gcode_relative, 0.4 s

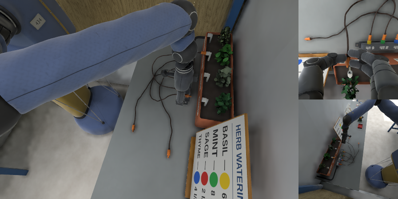R 828 -306 173, 8 -2 -100, 23 97 0, 4, tips 0 -16 159, 15 8 161, -15 13 160. Base. Camera 770 -655 785, -13 46 -88, 99 9 -10

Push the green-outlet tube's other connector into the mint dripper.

G91 G1 X30.3 Y0.5 Z-21.5 A0.7 B4.8 C2.9 S0.0
M100 (base) -0.1 -0.1 -0.1
